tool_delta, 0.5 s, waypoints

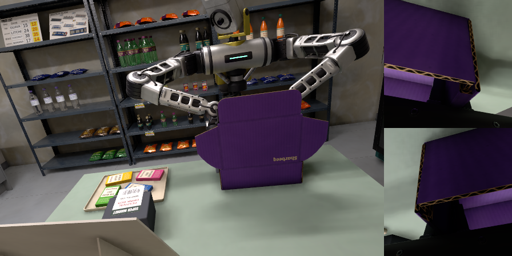R 38 426 689, -3 88 -48, 100 0 -6, 12. L 276 433 678, -3 89 -45, 100 0 -6, 9. Base. Camera 457, -5 35 93, 99 15 0

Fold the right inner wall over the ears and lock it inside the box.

R511498521500501499497 L502504505499498501498 B500500500
